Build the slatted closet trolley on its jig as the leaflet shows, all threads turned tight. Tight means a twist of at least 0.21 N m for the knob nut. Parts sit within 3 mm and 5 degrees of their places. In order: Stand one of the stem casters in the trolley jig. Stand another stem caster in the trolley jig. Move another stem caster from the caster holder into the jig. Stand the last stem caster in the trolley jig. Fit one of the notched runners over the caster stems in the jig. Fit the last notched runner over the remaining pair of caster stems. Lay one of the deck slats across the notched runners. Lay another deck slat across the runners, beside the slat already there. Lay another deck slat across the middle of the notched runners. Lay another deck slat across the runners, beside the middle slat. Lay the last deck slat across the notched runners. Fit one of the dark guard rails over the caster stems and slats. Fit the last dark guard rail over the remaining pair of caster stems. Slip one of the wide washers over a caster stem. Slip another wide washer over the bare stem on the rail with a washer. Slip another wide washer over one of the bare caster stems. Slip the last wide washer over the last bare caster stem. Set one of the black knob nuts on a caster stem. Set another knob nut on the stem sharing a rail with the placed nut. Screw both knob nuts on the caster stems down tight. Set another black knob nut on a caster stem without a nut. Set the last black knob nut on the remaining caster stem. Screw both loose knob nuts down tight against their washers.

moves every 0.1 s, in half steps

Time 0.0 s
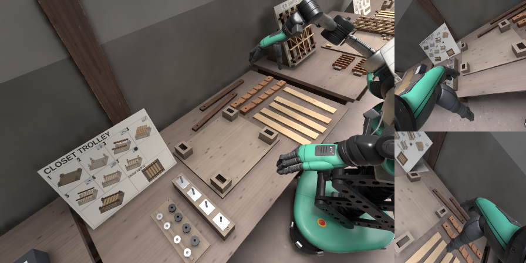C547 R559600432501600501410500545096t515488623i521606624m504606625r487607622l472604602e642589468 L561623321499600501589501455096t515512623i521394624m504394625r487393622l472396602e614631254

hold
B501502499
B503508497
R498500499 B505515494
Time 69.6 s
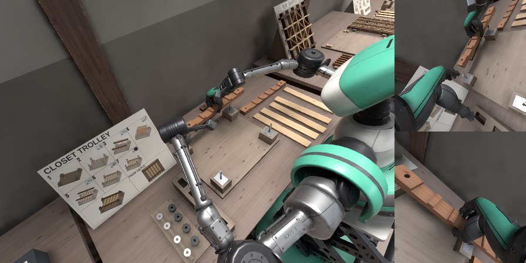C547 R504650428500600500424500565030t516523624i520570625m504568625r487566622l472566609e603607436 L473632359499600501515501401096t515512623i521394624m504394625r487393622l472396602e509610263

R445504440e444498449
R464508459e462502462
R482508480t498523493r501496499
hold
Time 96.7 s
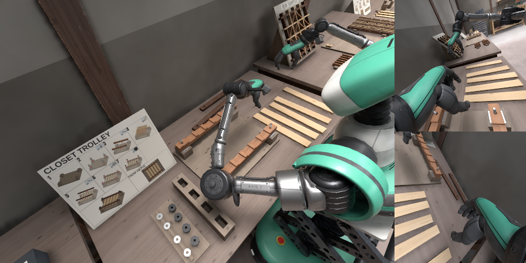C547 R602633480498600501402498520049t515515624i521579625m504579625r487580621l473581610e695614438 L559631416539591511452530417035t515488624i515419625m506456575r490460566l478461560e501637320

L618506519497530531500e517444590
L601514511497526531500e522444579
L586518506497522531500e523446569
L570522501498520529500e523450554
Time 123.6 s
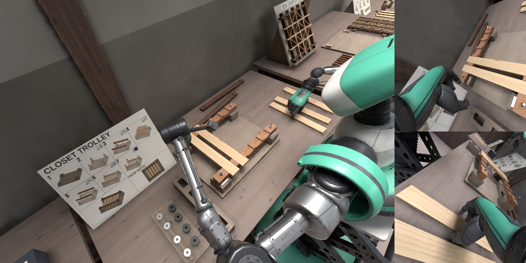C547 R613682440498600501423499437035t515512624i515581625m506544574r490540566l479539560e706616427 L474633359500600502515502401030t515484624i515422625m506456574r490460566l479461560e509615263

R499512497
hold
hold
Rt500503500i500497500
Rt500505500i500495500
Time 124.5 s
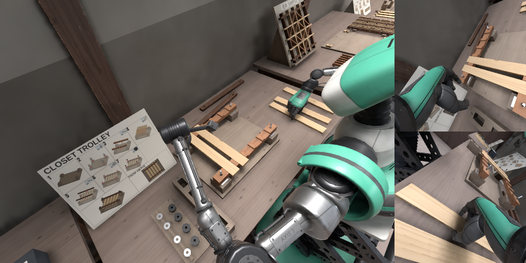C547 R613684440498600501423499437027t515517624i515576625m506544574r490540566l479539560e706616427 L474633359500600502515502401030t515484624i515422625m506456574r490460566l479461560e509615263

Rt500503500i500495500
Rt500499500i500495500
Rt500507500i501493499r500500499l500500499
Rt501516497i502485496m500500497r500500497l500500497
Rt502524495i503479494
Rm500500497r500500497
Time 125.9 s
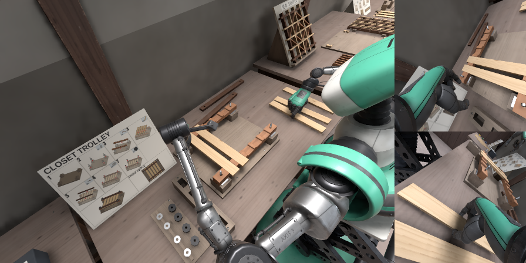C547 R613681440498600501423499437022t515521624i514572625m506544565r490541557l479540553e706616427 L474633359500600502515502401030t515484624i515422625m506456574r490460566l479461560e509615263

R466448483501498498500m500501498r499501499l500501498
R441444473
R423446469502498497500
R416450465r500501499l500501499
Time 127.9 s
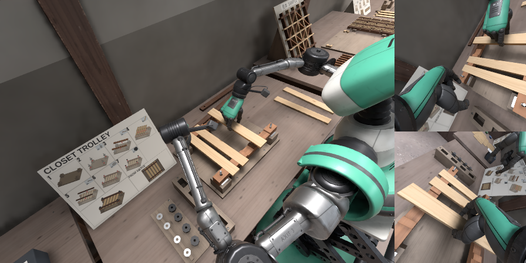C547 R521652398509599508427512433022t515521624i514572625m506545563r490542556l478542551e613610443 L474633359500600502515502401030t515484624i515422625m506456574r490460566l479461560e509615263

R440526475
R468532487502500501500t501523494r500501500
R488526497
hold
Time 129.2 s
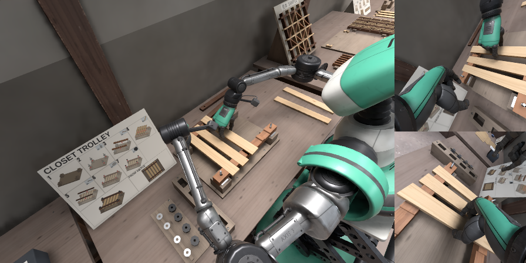C547 R515660396509599509428512431022t515521624i514572625m506545563r490543556l478542551e605614438 L474633359500600502515502401030t515484624i515422625m506456574r490460566l479461560e509615263

R500508500
R499508497
R498504496
R494502494
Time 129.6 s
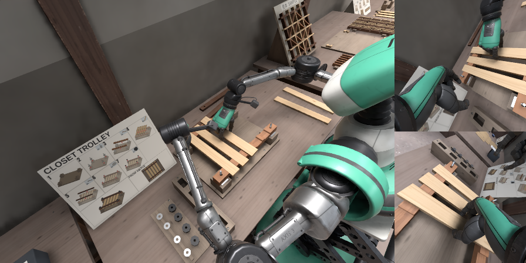C547 R515661395509599509428513431022t515521624i514572625m506545563r490543556l478542551e604614437 L474633359500600502515502401030t515484624i515422625m506456574r490460566l479461560e509615263

R496504495498500503500
R500506500493500507500
R505506503487500513500e523514519
R507506504486500515500
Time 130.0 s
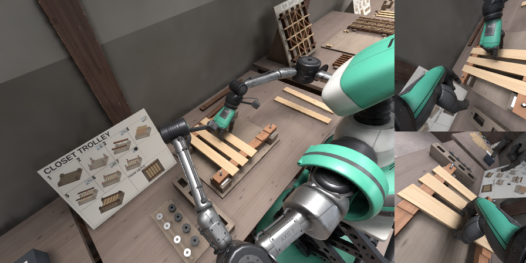C547 R514663395502600503428503431022t515521624i514572625m506545563r490543556l478542551e607617439 L474633359500600502515502401030t515484624i515422625m506456574r490460566l479461560e509615263

R503506502491500511500
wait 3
Rt500512498i502488498
Rt500501500i500499500
Rt500499500i500501500
Rt500498500i500501500
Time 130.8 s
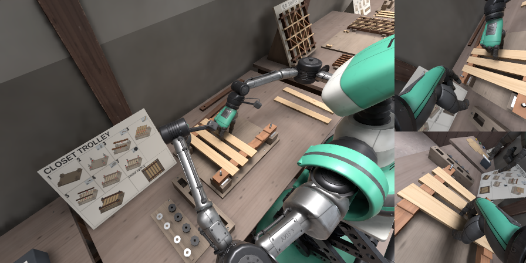C547 R514663395499600500428499431025t515519624i514574625m506545563r490543556l478542551e609618441 L474633359500600502515502401030t515484624i515422625m506456574r490460566l479461560e508615263

Rt500498500i500502500
Rt500498500i500502500
Rt500497500i500504500
Ri500503500m500499502r500499502l500499501
Rm500499506r500497503l500498504
Ri501501500r500497503l500499503
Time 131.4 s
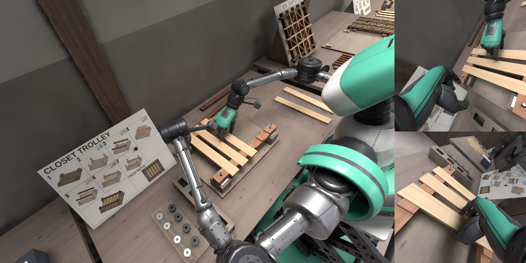C547 R514663395499600500428499431029t515516624i514577625m506544567r490541558l478540553e609619441 L474633359500600502515502401030t515484624i515422625m506456574r490460566l479461560e508615263

Ri501501500r500498503l500500503
Rr500500502l501500502
Ri500502500
R502500501r500501501
R502488501
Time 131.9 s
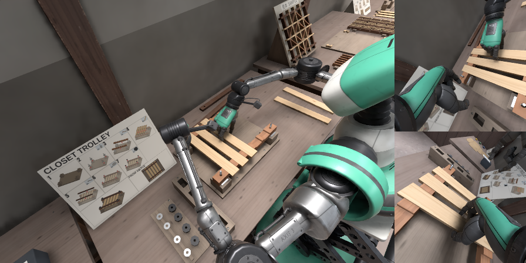C547 R514663395499600500428499431030t515515624i515577625m506544569r490540561l479540555e609619441 L474633359500600502515502401030t515484624i515422625m506456574r490460566l479461560e508615263

R504466500
R524458510t500497500i500504500m500500503r500500502l500500502
R558470529i500503500m500500504
R589488546m500500504r500499503e589498543
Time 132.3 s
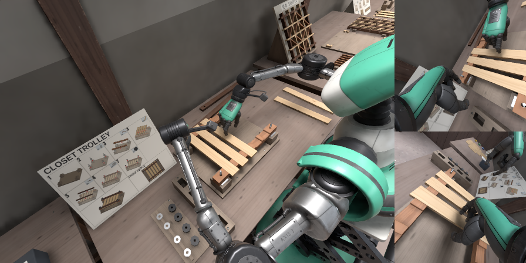C547 R522656399499600500428499431034t515513624i515581625m506544572r490541563l478540557e615616444 L474633359500600502515502401030t515484624i515422625m506456574r490460566l479461560e509615263

R609506556r500500502l500500502e609504544
R616518560m500500502r500500502e621512537
R617522558r500500502e625516526
R618522557l500499501e628514513
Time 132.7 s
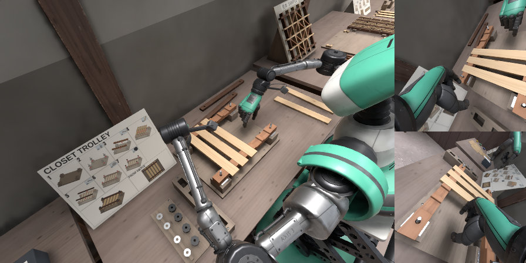C547 R546660412498600500427499431035t515512624i515581625m506544574r490540565l478540559e640618453 L474633359500600502515502401030t515484624i515422625m506456574r490460566l479461560e509615263

R620522558e631510501
R619522559l501499501e631508490
R619522559e627504477
R617522558499500497500
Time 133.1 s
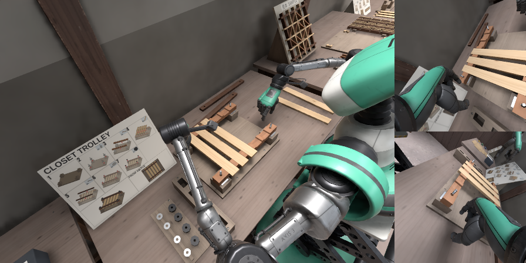C547 R571665425498600501427499431035t515512624i515581625m506544574r490540566l479539560e667620451 L474633359500600502515502401030t515484624i515422625m506456574r490460566l479461560e509615263

R617522558
R617522558
R617522558498500499500
R619522559
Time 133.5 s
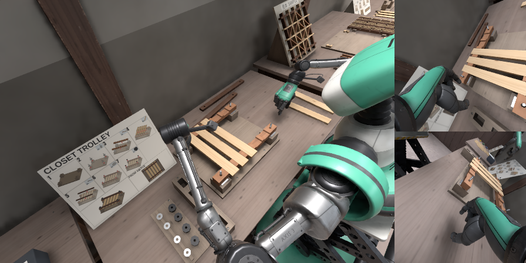C547 R593669437498600501427499432035t515512624i515581625m506544574r490540566l479539560e691619441 L474633359500600502515502401030t515484624i515422625m506456574r490460566l479461560e509615263

R619522559
R612522558
R606522554501500498500
R586522544e532494463
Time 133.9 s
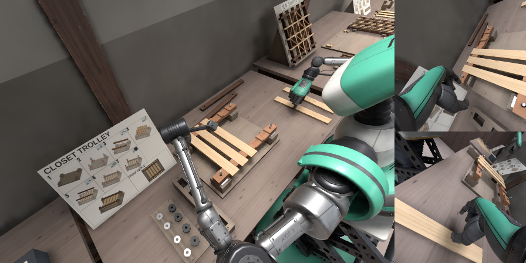C547 R619674450498600501427499432035t515512624i515581625m506544574r490540566l479539560e705615428 L474633359500600502515502401030t515484624i515422625m506456574r490460566l479461560e509615263

R559526530
R533522518
R514514508
hold
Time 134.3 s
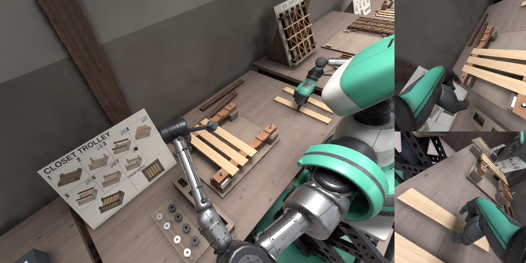C547 R625678454498600501427500432035t515512624i515581625m506544574r490540566l479539560e708615425 L474633359500600502515502401030t515484624i515422625m506456574r490460566l479461560e509615263

R498502499
hold
hold
hold
R501512498500502500500
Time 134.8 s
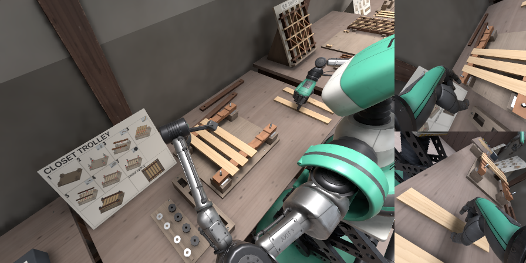C547 R625678454499600501427500432035t515512624i515581625m506544574r490540566l479539560e707615426 L474633359500600502515502401030t515484624i515422625m506456574r490460566l479461560e509615263

R499526497
R499528497
R501522498
R501512498
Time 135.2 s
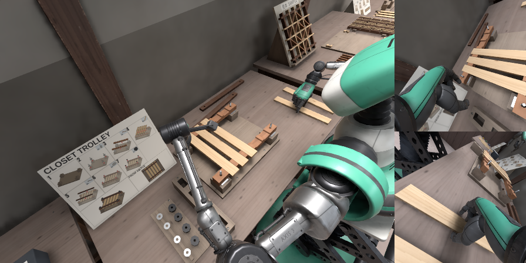C547 R625683453499600501426500433035t515512624i515581625m506544574r490540566l479539560e707615426 L474633359500600502515502401030t515484624i515422625m506456574r490460566l479461560e509615263

hold
hold
Rt500503500i500497500
Rt500505500i500495500
hold
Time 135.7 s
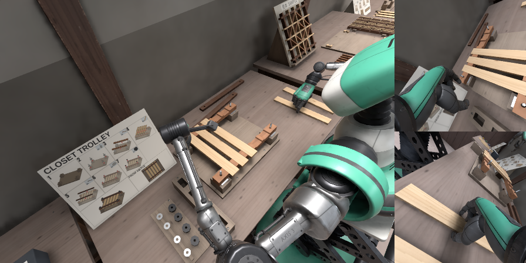C547 R625684453499600501426500433032t515514624i515579625m506544574r490540566l479539560e707615426 L474633359500600502515502401030t515484624i515422625m506456574r490460566l479461560e509615263

Rt500504500i500495500
Rt500504500i500495500
Rt500504500i500495500
Rt500504500i500495500
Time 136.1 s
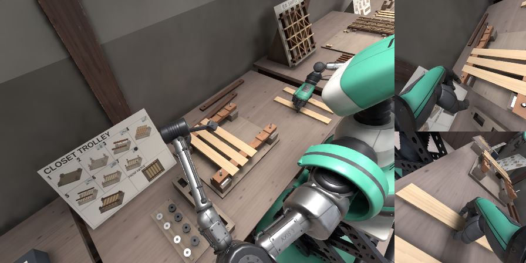C547 R625684453499600501426500433025t515519625i515574625m506544574r490540566l479539560e707615426 L474633359500600502515502401030t515484624i515422625m506456574r490460566l479461560e509615263

Rt500504500i500495500
Rt500499500i500495500
Rt500508499i501492499m500500499r500500499l500500499
Rt501516496i502484496m500500497r500500497l500500497
Rt502524494i503478494
Ri503478494m500500497r500500497l501500497
Rt502523494i503477493m500500497r500500497l501501497
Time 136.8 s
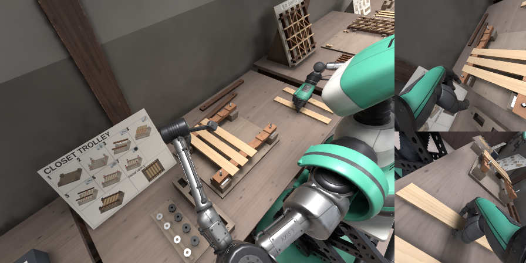C547 R625684453499600501426500433022t515521624i515572625m506544571r490540563l479539557e707615426 L474633359500600502515502401030t515484624i515422625m506456574r490460566l479461560e509615263

Rm500500497r500500497
Rm500500497r500500497l500500498
Rm500500497r500500497l500500498
hold
Ri504477494m500500497r500501498l500501498
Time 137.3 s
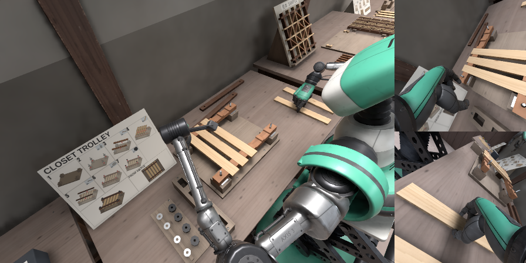C547 R625684453499600501426500433022t515521624i514572625m506544567r491540559l479540553e707615426 L474633359500600502515502401030t515484624i515422625m506456574r490460566l479461560e509615263

R500496500
R497480498
R487460494m500501498r499501499l500501499
R461450483
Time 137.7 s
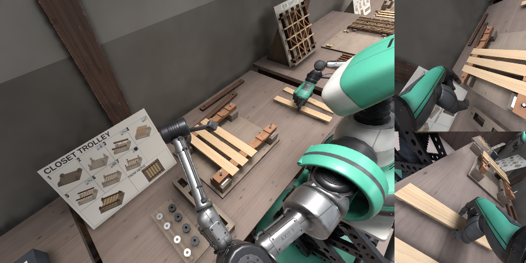C547 R624680453499600501426500433022t515521624i516572625m506544564r491541558l479541552e707615426 L474633359500600502515502401030t515484624i515422625m506456574r490460566l479461560e509615263

R436450470501500498500
R420456462502500497500r500501499
R412460460504500498500
R410462459504500498500
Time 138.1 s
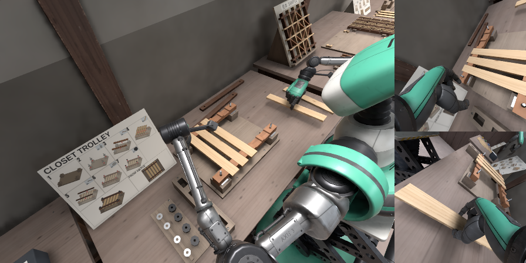C547 R610671446500600502426502432022t515521624i516572625m506545563r490542557l478541551e701616433 L474633359500600502515502401030t515484624i515422625m506456574r490460566l479461560e508615263

R410460459
R409460460501500498500
R409462460501500498500e423502551
R410462459503500499500
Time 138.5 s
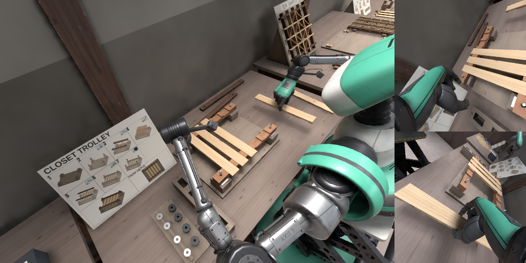C547 R589662436503600503426504432022t515521624i516572625m506545563r490542556l478541551e685619444 L474633359500600502515502401030t515484624i515422625m506456574r490460566l479461560e508615263

R410460459503500499500
R409460458503500499500
R410462459503500499500
R410462459503500499500e396482520
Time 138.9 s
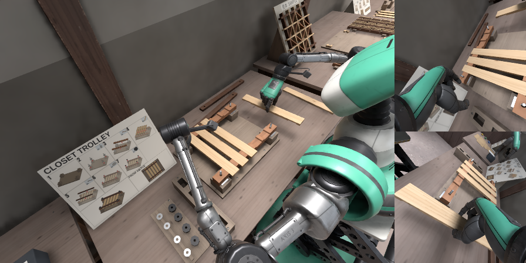C547 R569653427504600505427507432022t515521624i516572625m506545563r490542556l478541551e665617452 L474633359500600502515502401030t515484624i515422625m506456574r490460566l479461560e508615263

R409466458502500497500t503523494r500501499e396478513
R407480456e394482505
R405498455503498499500e396490497
R404508457503498499500e397492488
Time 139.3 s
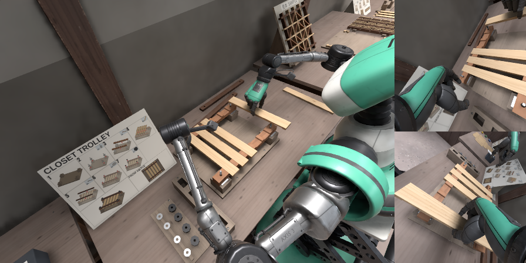C547 R550649417507600506427509432022t516521624i516572625m506545563r490543556l478541551e642613453 L474633359500600501515502401030t515484624i515422625m506456574r490460566l479461560e508615263

R404512457503500499500e399494480
R408518459503500499500e405498474
R415522462503500499500
R441530473
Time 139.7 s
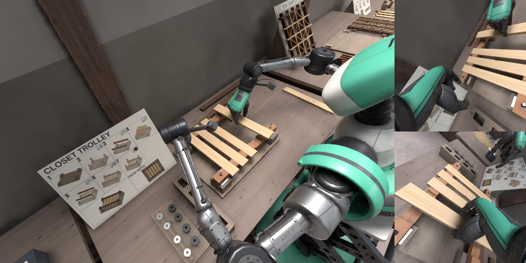C547 R532652409508599508428512432022t516521624i516572625m506545563r490543556l478541551e620613447 L474633359500600501515502401030t515484624i515422625m506456574r490460566l479461560e509615263

R469536485502500501500
R489526498
R499510502
hold
